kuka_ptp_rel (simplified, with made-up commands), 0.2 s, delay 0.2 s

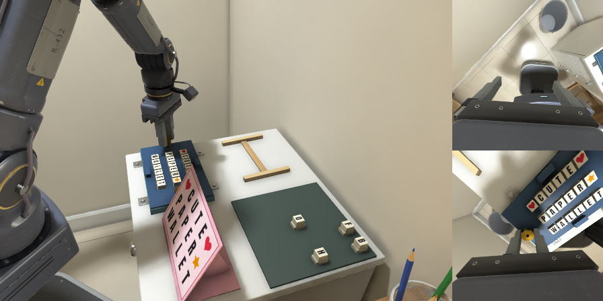R joints -10 36 -11 104 -21 43 -79, 460 -205 767, -1 -1 -100, -99 -10 1, 26. L joints -29 7 -9 107 -19 73 26, 368 167 958, 0 0 -100, 0 -100 0, 110. Torso joints 398. Base. Camera -94 -667 1226, 72 37 -58, 46 -89 -1

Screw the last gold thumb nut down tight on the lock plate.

R: PTP_REL {A1 -5.53, A2 1.23, A3 -7.32, A4 0.15, A5 6.47, A6 -0.85, A7 20.19}
R: GRIP(20.2)
L: PTP_REL {A1 0.00, A2 0.01, A3 0.01, A4 -0.07, A5 0.01, A6 0.07, A7 -0.01}
